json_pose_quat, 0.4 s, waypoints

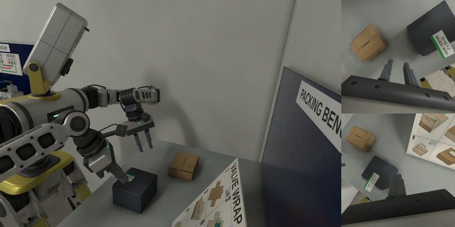R 439 -119 1019, 41 34 -84, 64 -77 0, 0. L 396 114 989, 32 1 -95, -71 -66 -24, 30. Base. Camera 700 -525 1382, -29 90 -33, 94 33 5
{"right": {"position": [0.439, -0.119, 1.019], "rotation": [0.095, -0.904, -0.324, -0.263], "gripper": 0.000}, "left": {"position": [0.396, 0.114, 0.989], "rotation": [0.070, -0.899, 0.406, -0.146], "gripper": 0.030}, "base": [0.000, 0.000, 0.000]}

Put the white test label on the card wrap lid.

{"right": {"position": [0.441, -0.148, 1.021], "rotation": [0.096, -0.903, -0.329, -0.259]}, "left": {"position": [0.368, 0.066, 0.990], "rotation": [0.126, -0.828, 0.514, -0.182]}}
